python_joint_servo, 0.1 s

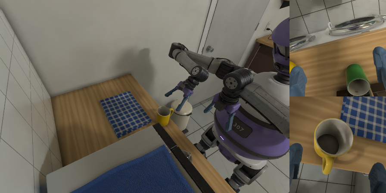R joints 100 68 -87 143 -115 92 74, 413 -282 141, 59 -13 -80, -6 -99 12, 100. L joints 112 6 -81 93 -68 100 -90, 375 -38 231, 0 0 -100, 0 100 0, 100. Torso joints 227. Camera 865 162 744, -38 -63 -68, -87 50 2
right.servo_j([1.745, 1.187, -1.521, 2.491, -2.013, 1.607, 1.292])
right.gripper.move(0.100)
left.servo_j([1.947, 0.109, -1.412, 1.615, -1.183, 1.741, -1.570])
left.gripper.move(0.100)
torso.move(0.227)

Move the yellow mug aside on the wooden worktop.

right.servo_j([1.798, 1.162, -1.587, 2.500, -2.051, 1.600, 1.434])
